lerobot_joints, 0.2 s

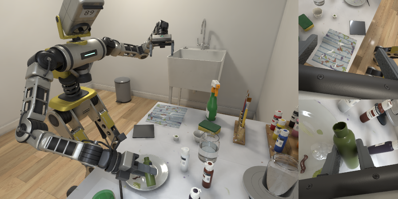R joints 25 40 -16 75 -99 44 -110, 606 -317 61, 73 46 -50, 61 -13 78, 30. L joints 45 64 -10 109 -67 89 -33, 414 247 338, 26 -73 -63, -95 -30 -6, 110. Torso joints 359. Camera 804 -710 556, -40 80 -44, 90 44 -2
{"right_j1.pos": 25.2, "right_j2.pos": 40.4, "right_j3.pos": -16.2, "right_j4.pos": 75.3, "right_j5.pos": -98.7, "right_j6.pos": 44.2, "right_j7.pos": -109.6, "right_grip.pos": 27, "left_j1.pos": 45.2, "left_j2.pos": 63.8, "left_j3.pos": -9.8, "left_j4.pos": 109.4, "left_j5.pos": -67.2, "left_j6.pos": 88.8, "left_j7.pos": -33.3, "left_grip.pos": 100, "t1.pos": 358.8}

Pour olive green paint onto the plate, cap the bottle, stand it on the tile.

{"right_j1.pos": 25.2, "right_j2.pos": 40.4, "right_j3.pos": -16.2, "right_j4.pos": 75.3, "right_j5.pos": -98.7, "right_j6.pos": 44.2, "right_j7.pos": -109.6, "right_grip.pos": 22, "left_j1.pos": 45.2, "left_j2.pos": 63.8, "left_j3.pos": -9.7, "left_j4.pos": 109.4, "left_j5.pos": -67.2, "left_j6.pos": 88.7, "left_j7.pos": -33.3, "left_grip.pos": 100, "t1.pos": 358.9}
